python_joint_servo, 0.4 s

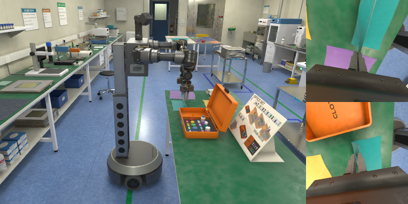R joints 94 24 -116 112 -65 -6 88, 454 -176 99, 0 0 -100, -100 2 0, 7. L joints 93 4 -115 102 -65 -2 -84, 452 45 99, 0 0 -100, -100 1 0, 2. Torso joints 788. Base. Camera 158 -2020 784, 1 93 -36, 100 0 1
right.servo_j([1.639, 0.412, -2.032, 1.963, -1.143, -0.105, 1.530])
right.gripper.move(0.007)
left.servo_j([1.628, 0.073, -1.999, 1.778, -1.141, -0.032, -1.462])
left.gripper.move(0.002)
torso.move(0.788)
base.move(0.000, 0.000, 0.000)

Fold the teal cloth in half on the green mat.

right.servo_j([1.583, 0.411, -2.047, 2.019, -1.137, -0.187, 1.580])
right.gripper.move(0.005)
left.servo_j([1.579, 0.064, -2.018, 1.829, -1.134, -0.105, -1.408])
left.gripper.move(0.000)
torso.move(0.787)
